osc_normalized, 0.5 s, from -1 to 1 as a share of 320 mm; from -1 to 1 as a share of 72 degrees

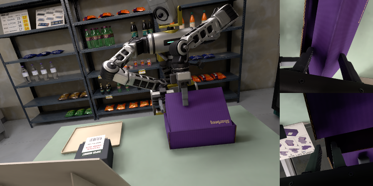R 456 -128 109, 98 -5 -21, 5 100 0, 22. L 499 -57 161, 14 -1 -99, 99 -6 14, 58. Base. Camera 1125 -210 457, -93 -3 -35, 2 99 -15

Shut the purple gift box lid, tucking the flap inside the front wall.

[-0.165, -0.069, 0.051, -0.280, -0.040, 0.071, 0.60, -0.048, 0.004, -0.076, -0.005, -0.187, 0.001, -0.03, 0.000, 0.000, 0.000]
